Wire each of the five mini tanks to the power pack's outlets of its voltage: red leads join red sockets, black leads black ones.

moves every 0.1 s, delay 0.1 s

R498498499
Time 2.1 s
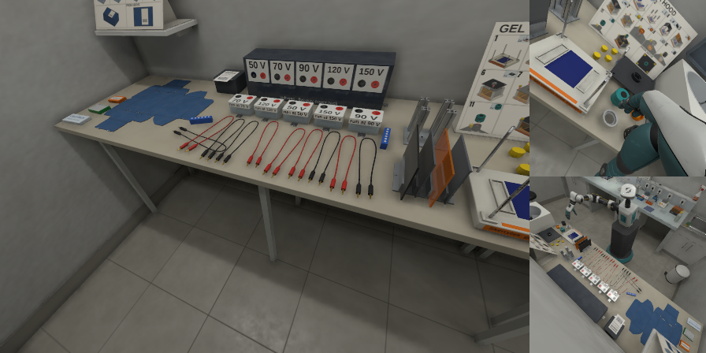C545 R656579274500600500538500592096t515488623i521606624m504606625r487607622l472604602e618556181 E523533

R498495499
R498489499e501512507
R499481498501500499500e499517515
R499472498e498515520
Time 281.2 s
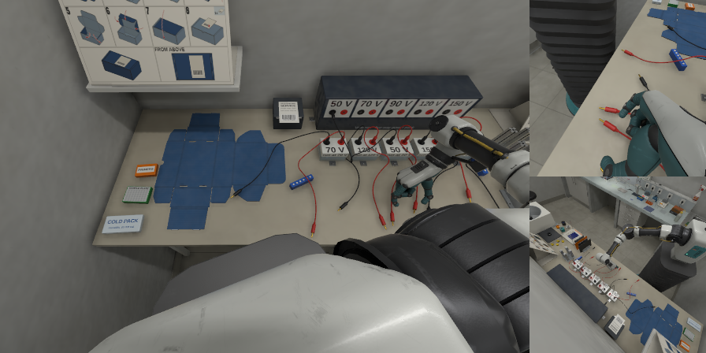C561 R614663317510587451401512500043t515507618i515587620m506544574r490541566l479539560e614577278 E480560

R500520497502518509500
R499509498
hold
hold
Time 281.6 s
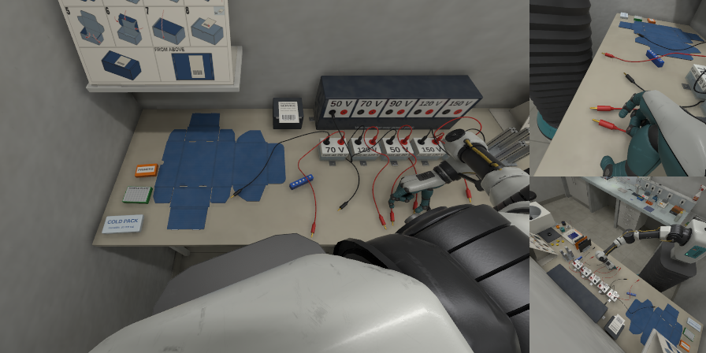C561 R614670316490588454402500520043t515507618i515587620m506544574r490541566l479539560e610587279 E480560

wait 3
R499497499
hold
hold
R498497499
hold
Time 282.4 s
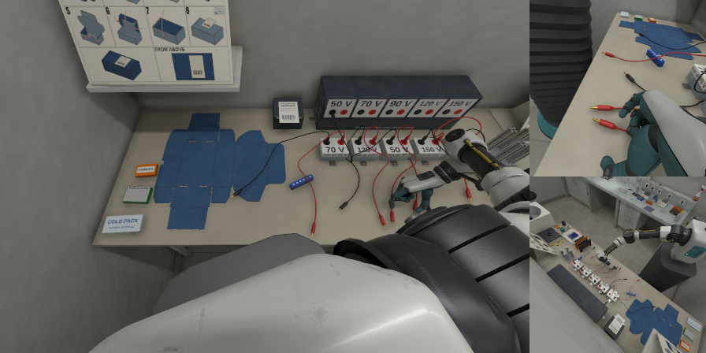C561 R614670316491588454402500519043t515507618i515587620m506544574r490541566l479539560e610587279 E480560

hold
R496503492
R493508485500501500500
R493513483
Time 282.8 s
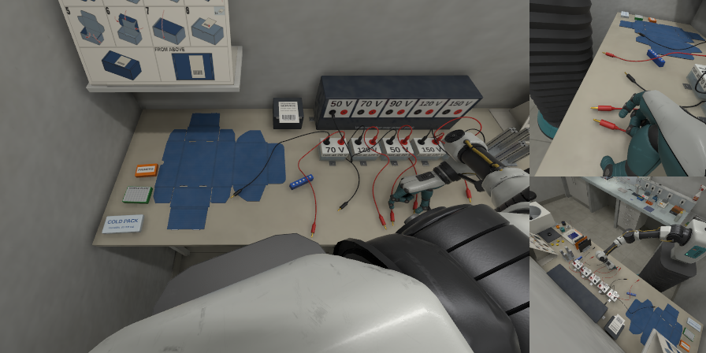C561 R614671315491588454402500520043t515507618i515587620m506544574r490541566l479539560e610586278 E480560

R494512488501501500500
R496511494
R498507497
R501504499
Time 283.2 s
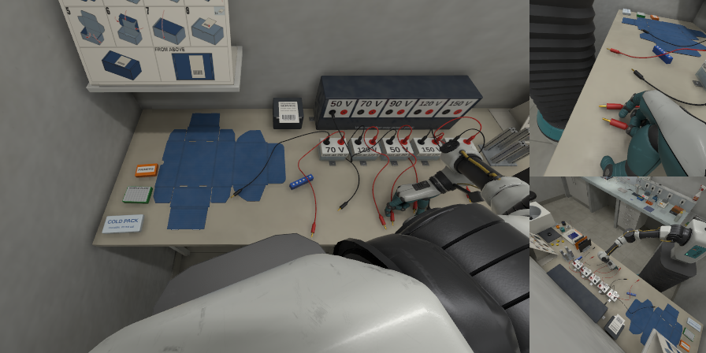C561 R612676311490589454402500521043t515507618i515587620m506544574r490541566l479539560e611588275 E480560

R504500498
R506499498
R506498497
Ri500499500
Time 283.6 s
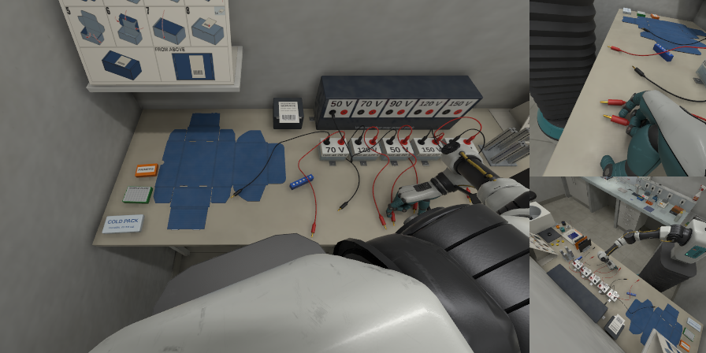C561 R615677311490589455402500521042t516508618i515587620m506544574r490541566l479539560e609590276 E480560

Rt499499501
hold
hold
Rt498498500
